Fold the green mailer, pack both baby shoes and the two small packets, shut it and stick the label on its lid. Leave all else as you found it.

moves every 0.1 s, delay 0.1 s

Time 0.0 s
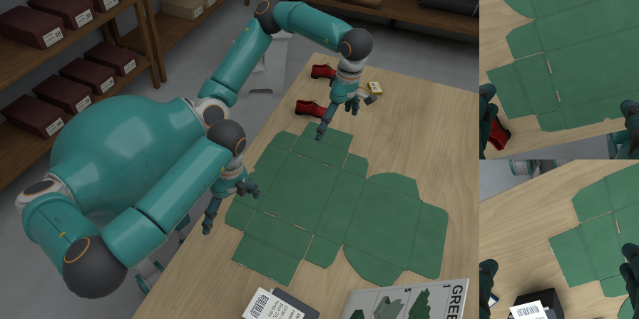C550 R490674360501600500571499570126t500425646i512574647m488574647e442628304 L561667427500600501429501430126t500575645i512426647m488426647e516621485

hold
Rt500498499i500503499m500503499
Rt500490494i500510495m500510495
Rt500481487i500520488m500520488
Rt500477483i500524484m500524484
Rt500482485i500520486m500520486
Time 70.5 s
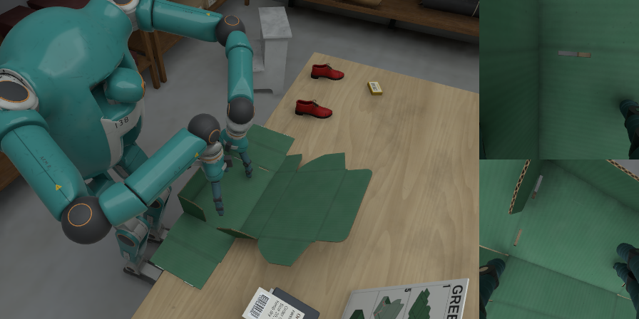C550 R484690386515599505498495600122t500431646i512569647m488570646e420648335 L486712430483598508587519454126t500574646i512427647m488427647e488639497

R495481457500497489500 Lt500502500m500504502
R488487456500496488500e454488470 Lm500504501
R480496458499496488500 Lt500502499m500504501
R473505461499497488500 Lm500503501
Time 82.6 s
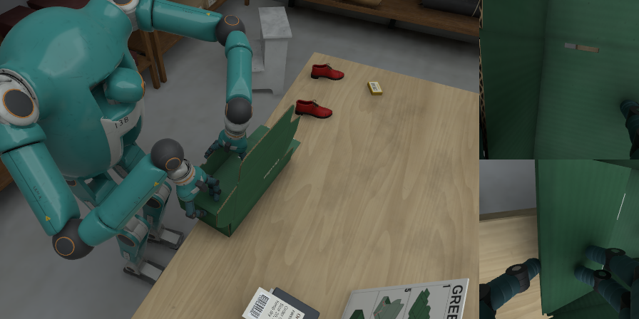C550 R474699379525596508550480584031t500477642i512529645m488521644e404681344 L486713429486599507587516453126t500575645i512426647m488425646e488639497

Rt500483503i500508502m500519503
Rt500493500i500505501m500507500 Lt500500501
Rt500499500i500503501m500501500
Rt500502500i500502501m500498500 Lt500499501
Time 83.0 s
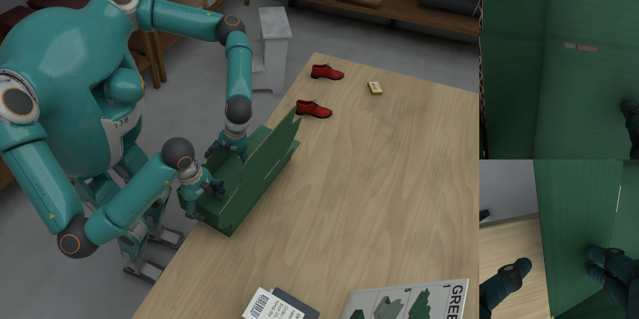C550 R474699379521598508554482582059t500461645i512536647m488538647e405679344 L486713429486599507587516453126t500575646i512426647m488425646e488639497

hold
R502502500t500504500i500496500m500496500
R505504505498500501500t500505500i500495499m500495500e506494498
R508507509497500503500t500505500i500495499m500495500e511488497 Lt500500499
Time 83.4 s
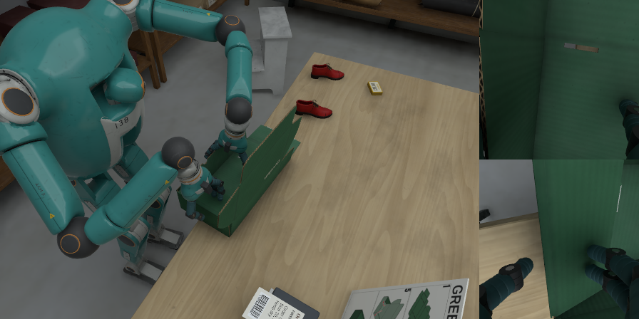C550 R475699380520598507554483582052t500465646i512535647m488534647e406678344 L486713429486599507587516453126t500574646i512426647m488425646e488639497

R505512505496500503500t500505500i500495500m500495500e508487494
R501516499496500503500t500501500i500495501m500495500e502489491 Lt500501499
R500519497496501503500i500501501m500495500e500490491
R500518497496501503500i500502500m500495500e501490492 Lm500501500
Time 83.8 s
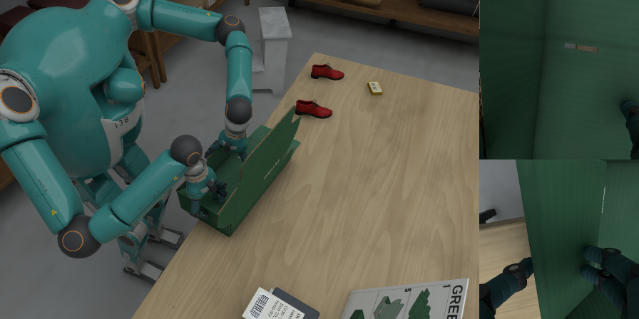C550 R476704381516599501555490583046t500468646i512532647m488529647e409673341 L486713429486599507587516453126t500575645i512426647m488425646e488639497

R499516497496500503500t500507499i500495499m500496499e501491494
R499515497496500503500e502493496 Lt500499501
R499512496496500503500t500506499i500494499m500496499e503494497
R499510497496500503500t500504499i500495500m500495500e503495498 Lt500499501
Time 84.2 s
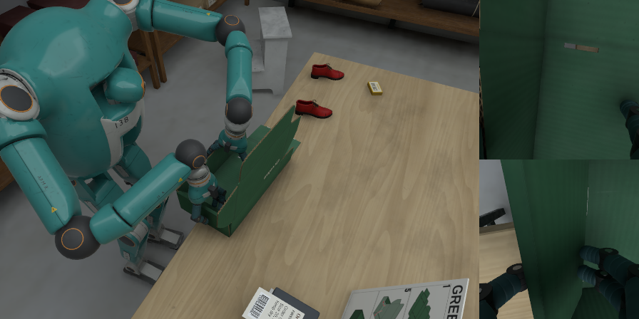C550 R475710380512599495555497583037t500473645i512528646m488526646e410670339 L486713429486599507587516453126t500575645i512426647m488426646e488639497

R499507497t500504499i500496500e501497498
R499504497i500496500m500496500 Lt500498501
R499502497t500503500m500496500
R500500497t500503500i500496500m500495500
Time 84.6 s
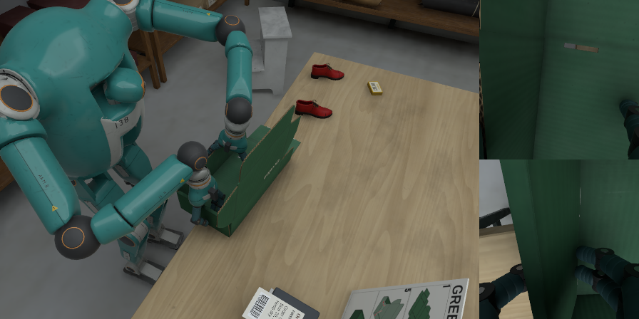C550 R474712379511599493555500583030t500477644i512525646m488523646e410669339 L487713429486599507587516453126t500574646i512426647m488426646e488639497

R499499497t500504499i500495499m500494499
Rt500505499i500494499m500493498
Rt500505499i500493499m500492498
Rt500505499i500493499m500492498 L501500500500500500500
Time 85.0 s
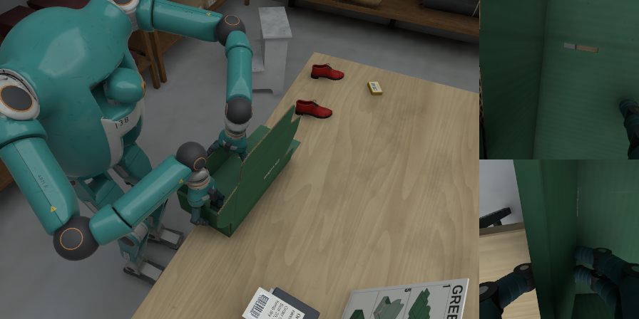C550 R474711378511599493555500583023t500482643i512522646m488521646e410669338 L487713429486599507587516453126t500574646i512426647m488426646e488639497

Rt500506499i500493498m500491498
Rt500507498i500493498m500492498 L500501500t500501500
Rt500508497i500493498m500492498
Rt500509497m500492498 Lt500502499
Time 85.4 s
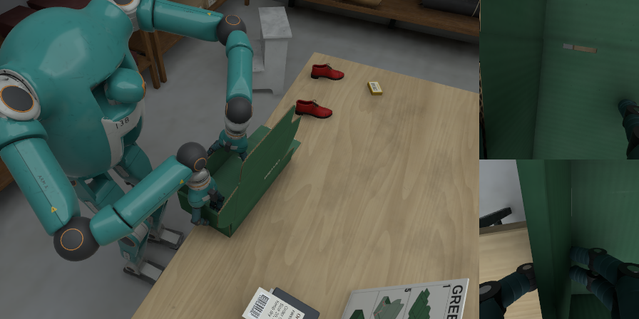C550 R474711378511599493555500583016t500484643i512517645m488517646e410669338 L487713429486599507587515453126t500574646i512426647m488426646e488639497

hold
R501502501t500504499i500498499m500497499
R501502502t500499500i500501500m500501500
R501502502t500499500
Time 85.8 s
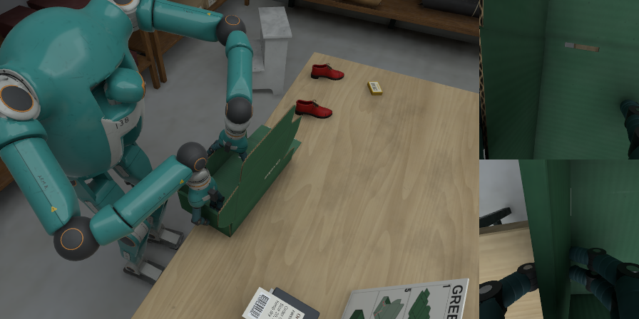C550 R475711378511599493555500583017t500483644i512518645m488517646e410669338 L487713429486599507587516453126t500575645i512426647m488426646e488639497

R501502501t500499500
R501503501
R502503501500500499500
R501503500
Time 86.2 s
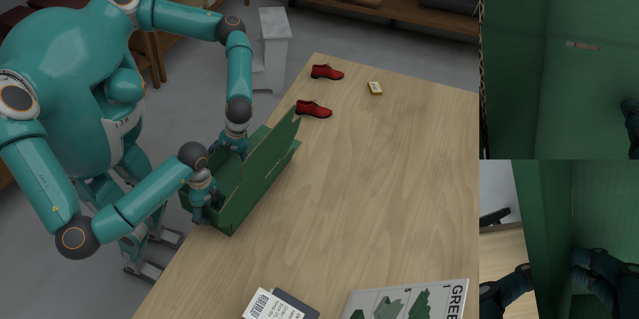C550 R475712379512599493555499583021t500481644i512519645m488518646e410669339 L487713429486599507587516453126t500575645i512426647m488426646e488639497

Rt500502499
R500502500t500503499m500499499
hold
Rt500499501i500501501m500501500
R500501499t500509497i500493498m500492498
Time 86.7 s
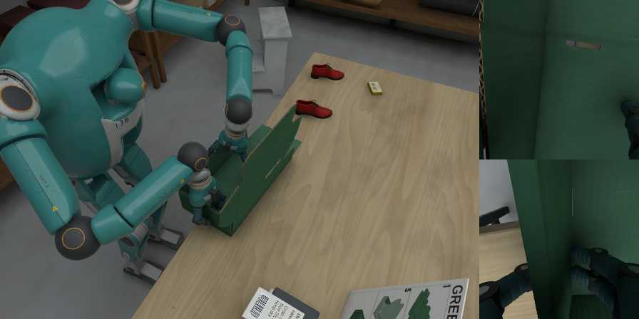C550 R475712379512599493555499583021t500481644i512519646m488519646e410669339 L487713429486599507587516453126t500575645i512426647m488426646e488639497

R499500499t500520491i500484494m500483494
R498498498t500527486i500479491m500478491
R499497498t500523488i500482493
R499498498t500522489i500483493m500482492
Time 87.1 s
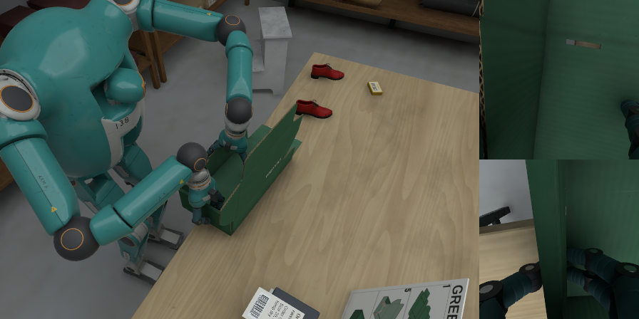C550 R475711378512599493555499583004t500490641i512511643m488511643e409669338 L487713429486599507587515453126t500576645i512426647m488426646e488639497

R499498498t500518491m500483493
Ri500485494 Lt500499501
Rt500518491i500484494m500482493
Rt500519490i500483493
Lt500498500
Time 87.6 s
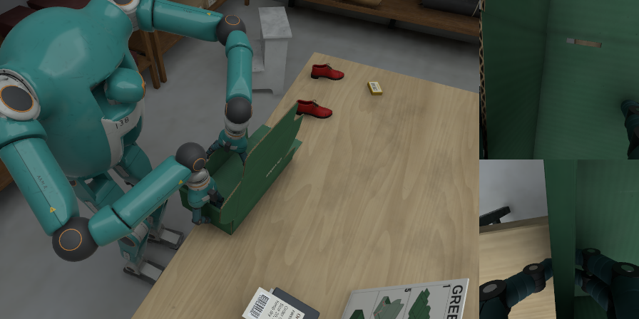C550 R475711378512599493555499583003t500490642i512511644m488511645e409669338 L487713429486599507587515453126t500576646i512426647m488426646e488639497

Rt500520489i500482492m500481491
hold
hold
R501500501t500519490i500484493m500482492
R502501503t500509496i500493497m500492497
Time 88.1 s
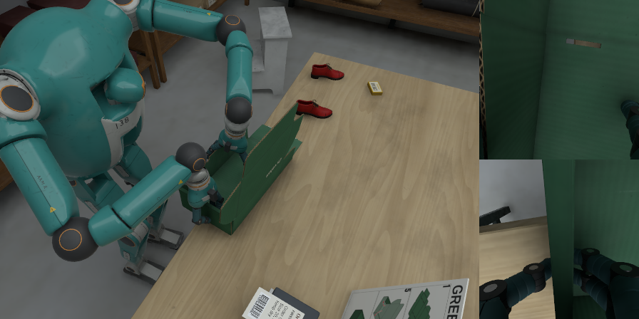C550 R475711378512599493555499583003t500490642i512511644m488511645e409669338 L487713429486599507587515453126t500575645i512426647m488426646e488639497

R503502504t500500499i500501500m500501500 L500501500t500498501
R503503504t500499500i500502500m500502500
R503503504t500498500i500503500m500503500
R503502504t500498500i500504500m500504500
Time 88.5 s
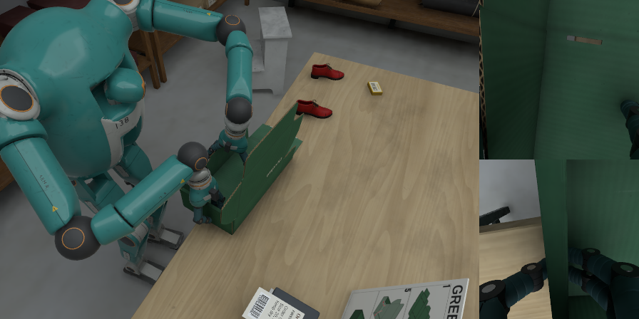C550 R476712379512599493555499583008t500487643i512513645m488512645e411669339 L487713429486599507587515453126t500575645i512426647m488426646e488639497

Rt500498499 Lt500499501
Ri500502500
hold
hold
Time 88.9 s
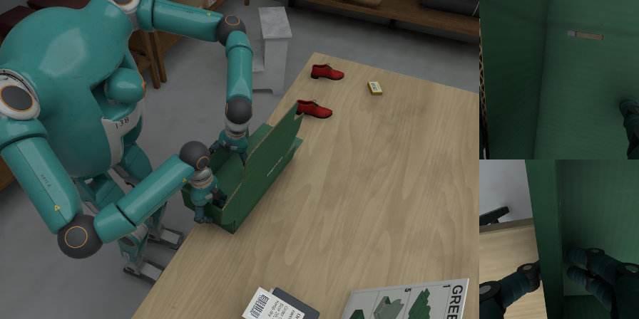C550 R476712380512599493555499583014t500484642i512516645m488516645e411669339 L487713429486599507587515453126t500574646i512426647m488426646e488639497

R499499499t500498503i500500502m500499501 Lt500501500
hold
R499498498t500499503i500499502m500498502
R498498498t500503501i500496501m500497501
R498498498t500504500i500495500m500496500 Lt500500499
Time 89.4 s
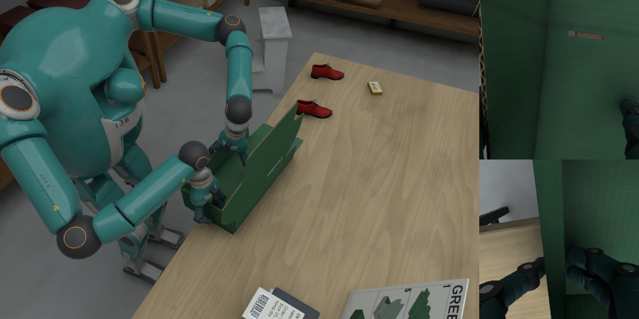C550 R476711379512599493555499583014t500483646i512515647m488514647e411669339 L487713429486599507587515453126t500575646i512426647m488426646e488639497

R499498498t500505500i500494500m500494500
Rt500505500i500499500m500499500
Rt500505500
Rt500506497i500494497m500494497
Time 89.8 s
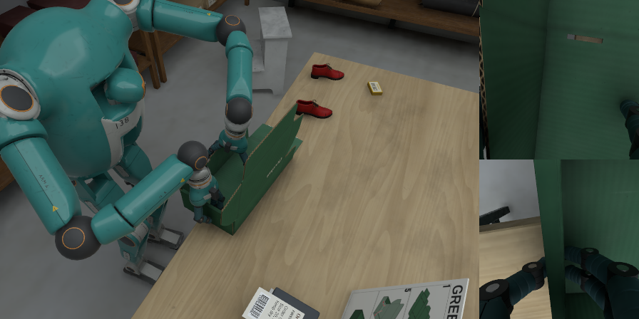C550 R475711379512599493555499583008t500488646i512513647m488513647e410669338 L487713429486599507587516453126t500575645i512426647m488426646e488639497

R500500500t500515492i500484493m500484493
Rt500524485i500476488m500476488
Rt500526484i500476488m500476488
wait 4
R499499500
Lt500501500
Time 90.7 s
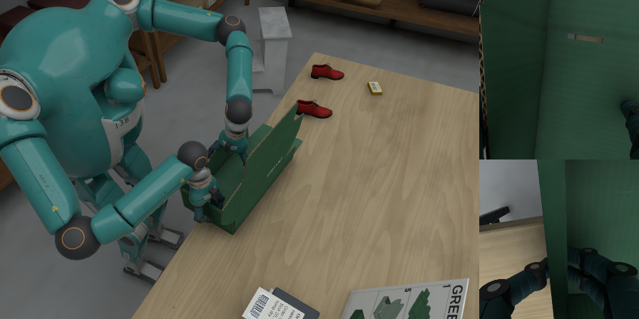C550 R475711379512599493555499583003t500490644i512510646m488510646e410669338 L487713429486599507587516453126t500575645i512426647m488426646e488639497

hold
hold
R505500496500497501500 L500503500
R510500493500493500500 L500505500
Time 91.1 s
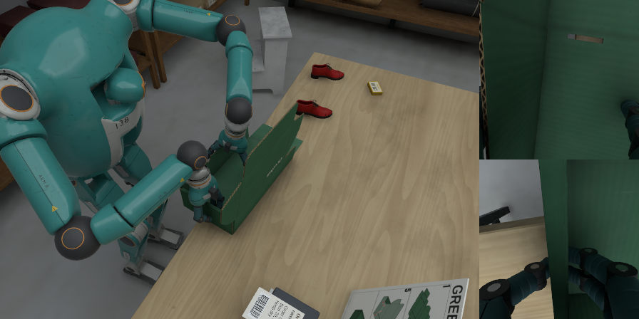C550 R476711378512599493554499584003t500490644i512510646m488510646e411668338 L487713429486599507587515453126t500576645i512426647m488426646e488639497

R513500492500491500500 L499506499501496501500t500499501
R513500493500491500500 L498506497501492501500
R513499493500492500500 L496506495501488501500t500496502
R513499493499492500500 L495505493501486502500t500495502
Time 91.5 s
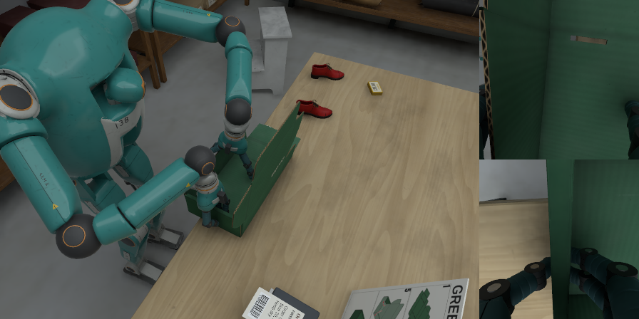C550 R481711375512599495543499590003t500490644i512510646m488509646e413666338 L486714427487599505592514462126t500580644i512426647m488426646e488640497

R508498495 L496504496501490502500t500493503
R503499499500498500500 Lt500492503
Lt500491504
R500499500 Lt500490504
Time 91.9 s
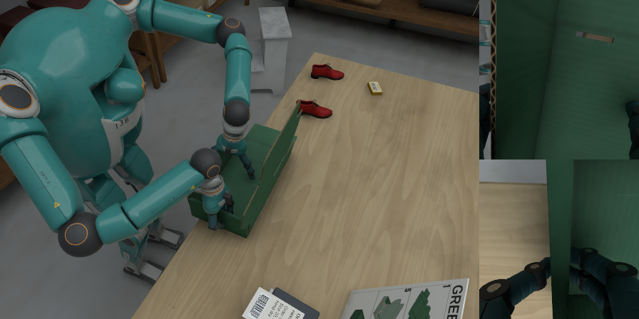C550 R484711374512599495539500592003t500490644i512510646m488509646e414665338 L486714425487599503595513470126t500579644i512426647m488426646e488640496

Lt500489504
Lt500489504
R500498500 Lt500489504
Lt500489504
Lt500488504
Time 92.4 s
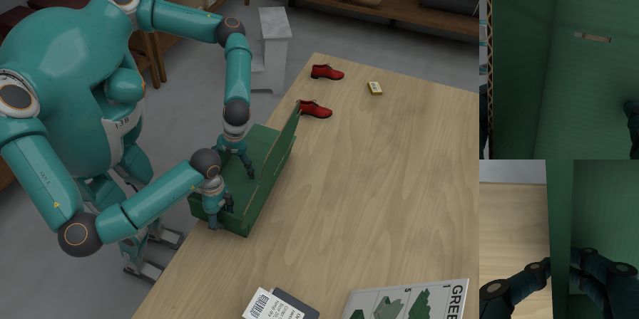C550 R483711374513599495539500592003t500490644i512510646m488509646e414665338 L486714425488599503595513470126t500578644i512426647m488426646e488640496

hold
R501499500 Lt500488504
hold
L496495503t500487502i500508500m500509501
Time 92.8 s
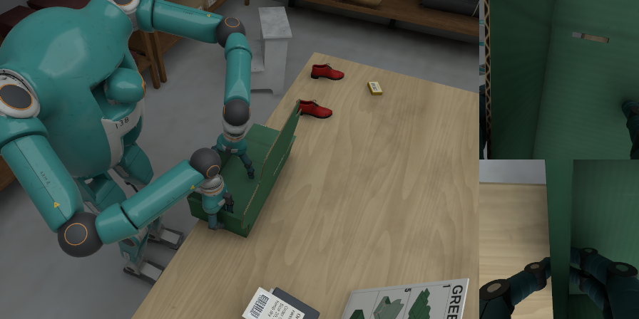C550 R483711374512599495539500592003t500490644i512510646m488510646e414665338 L486714425488599503595512470126t500576645i512426647m488426646e488640496

L494479504t500486501i500512500m500513500
L490463503501500503500t500490499i500511499m500512500
L484456504t500494498i500510499m500510499
L478459500496498502500t500495499i500511499m500511499
